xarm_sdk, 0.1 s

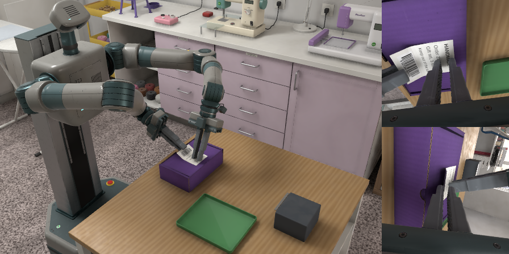R 588 10 94, 90 -9 -42, 42 -4 91, 8. L 666 -3 88, -4 -42 -91, 100 -10 0, 14. Base. Camera 1312 -1033 993, -46 71 -53, 85 53 -3
right.set_servo_cartesian([587.9, 10.5, 94.3, 114.9, 0.2, 84.3])
right.set_gripper_position(52)
left.set_servo_cartesian([666.2, -3.1, 87.8, 179.9, 25.1, 84.4])
left.set_gripper_position(91)
base.move(0.0, 0.0, 0.0)

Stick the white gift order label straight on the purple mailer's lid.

right.set_servo_cartesian([588.6, 10.3, 95.7, 114.9, 0.2, 84.2])
right.set_gripper_position(71)
left.set_servo_cartesian([666.4, -2.9, 83.9, 179.9, 24.9, 84.4])
base.move(-0.2, -0.1, 0.0)
